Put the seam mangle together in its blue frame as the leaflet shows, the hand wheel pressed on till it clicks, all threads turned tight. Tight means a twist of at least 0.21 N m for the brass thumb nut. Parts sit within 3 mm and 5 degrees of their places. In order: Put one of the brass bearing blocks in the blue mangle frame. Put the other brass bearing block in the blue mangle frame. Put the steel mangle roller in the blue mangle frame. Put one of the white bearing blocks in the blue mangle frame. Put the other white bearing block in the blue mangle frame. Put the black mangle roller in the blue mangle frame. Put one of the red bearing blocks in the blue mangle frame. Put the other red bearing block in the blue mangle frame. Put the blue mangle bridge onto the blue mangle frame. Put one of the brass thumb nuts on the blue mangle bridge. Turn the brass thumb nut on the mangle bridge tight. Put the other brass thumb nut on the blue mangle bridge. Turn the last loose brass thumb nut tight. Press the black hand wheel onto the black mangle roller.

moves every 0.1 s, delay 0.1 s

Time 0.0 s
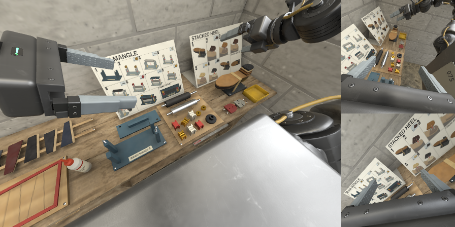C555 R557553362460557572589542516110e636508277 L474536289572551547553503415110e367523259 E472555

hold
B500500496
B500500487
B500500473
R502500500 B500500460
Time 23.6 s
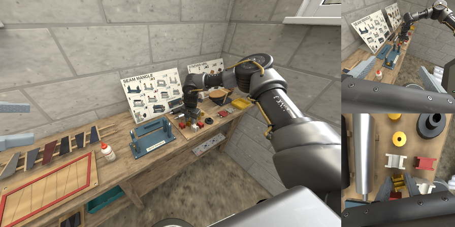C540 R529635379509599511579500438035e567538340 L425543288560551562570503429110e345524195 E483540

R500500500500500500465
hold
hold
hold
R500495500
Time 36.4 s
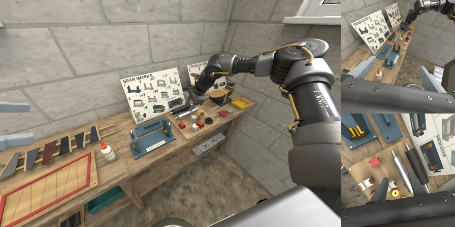C540 R526611391472594519468473591050e586527333 L425543288560551562570503429110e345524195 E483540

R509520516501490494500
R505514506501496497500
hold
R500500500
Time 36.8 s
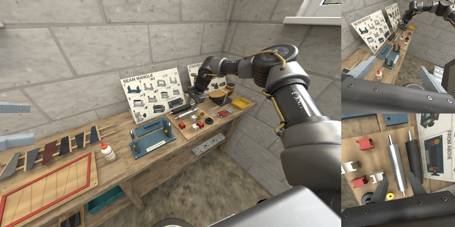C540 R530618398479597515449476583050e577532337 L425543288560551562570503429110e345524195 E483540

hold
hold
R499506501
R497515502
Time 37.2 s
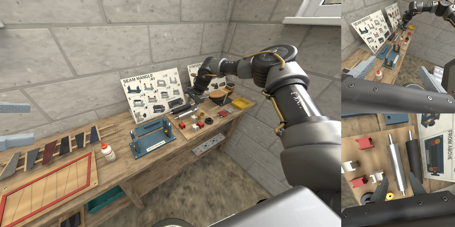C540 R530618399480597516449476583050e577532337 L425543288560551562570503429110e345524195 E483540

R495523503
R494528505
R494529505
R494528505
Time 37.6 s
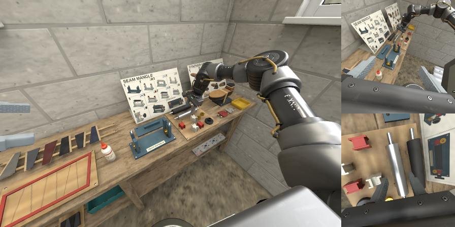C540 R529625400480597516449476583050e575537339 L425543288560551562570503429110e345524195 E483540

R495524503
R497518502
R498511501
R499504501
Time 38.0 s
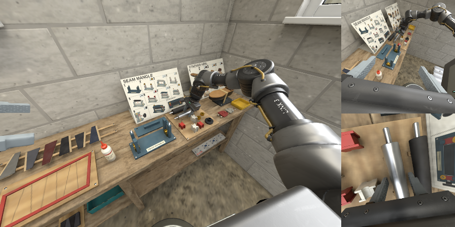C540 R527635401480597516449476583050e571544340 L425543288560551562570503429110e345524195 E483540

hold
hold
R500500500500500500460
R500500500500500500460
R500500500500500500460
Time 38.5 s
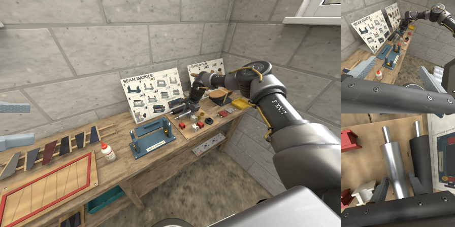C540 R527636402480597516449476583050e571544340 L425543288560551562570503429110e345524195 E483540

hold
R500500499500500500460
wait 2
R500494500
R500486500
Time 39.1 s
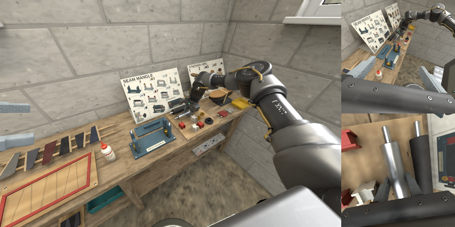C540 R527636401480597516449476583039e571544340 L425543288560551562570503429110e345524195 E483540

R500470500
R499450500
R494439493
R486434484
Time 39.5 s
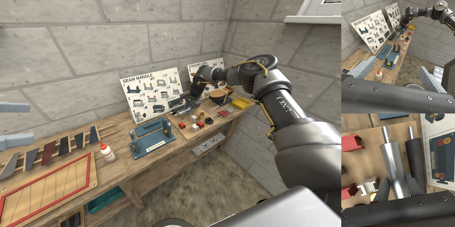C540 R526623401480597515449477583039e572535338 L425543288560551562570503429110e345524195 E483540

R475442474
R467452467
R461465460
R459471458
